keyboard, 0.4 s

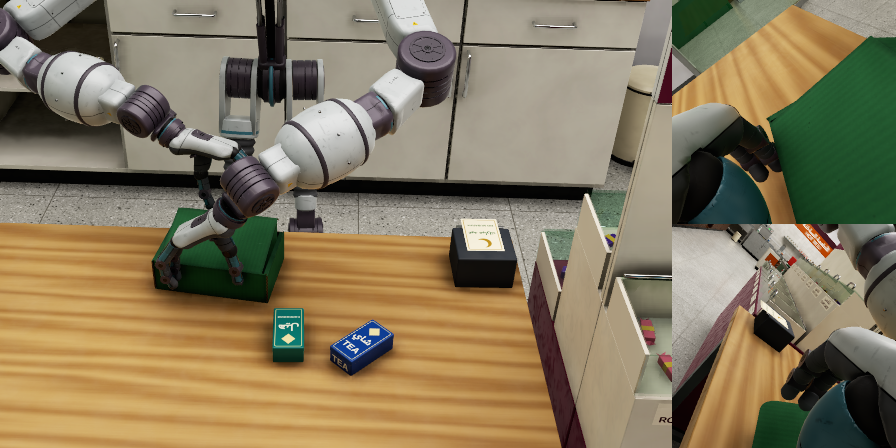R -191 1034 1565, 30 93 -23, 93 -34 -16, 91, tips 22 2 153, 30 114 154, 6 114 155. L -228 1090 1363, 8 100 -1, 99 -8 -9, 104, tips 21 4 153, 30 -120 154, 6 -121 154. Base. Camera 1152, 1 58 82, 100 -2 0

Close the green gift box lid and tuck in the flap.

R> d1 f49 w5
